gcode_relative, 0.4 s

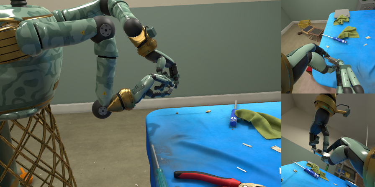R 462 -55 110, 89 30 -36, 40 -10 91, 6, tips 14 27 104, 13 53 105, 6 37 57. L 469 -28 116, 8 -56 -82, -81 -52 28, 19, tips 13 -17 104, 13 -61 105, 5 -36 62. Camera 353 -910 381, 3 95 -31, 100 -5 -5

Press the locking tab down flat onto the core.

T1 G91 G1 X0.0 Y0.0 Z0.0 A0.0 B0.0 C0.0 S0.0
T2 G91 G1 X0.0 Y0.0 Z0.0 A0.0 B0.0 C0.0 S0.0
T2 M100 (thumb) 1.5 -10.9 -2.4
T2 M100 (index) 2.0 10.5 -3.0
T2 M100 (middle) 0.1 0.1 -3.9
